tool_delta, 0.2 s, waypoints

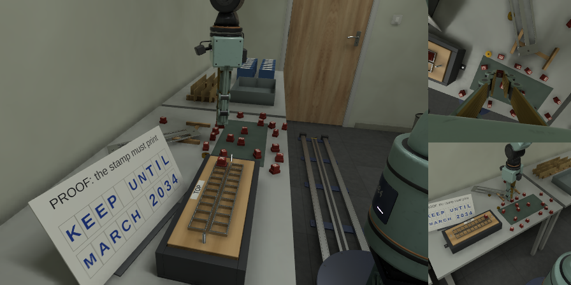R 33 295 805, 0 100 1, -9 -1 100, 18. Base. Camera 413, 1 43 90, 100 -3 0

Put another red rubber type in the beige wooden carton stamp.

R499462495502499534491
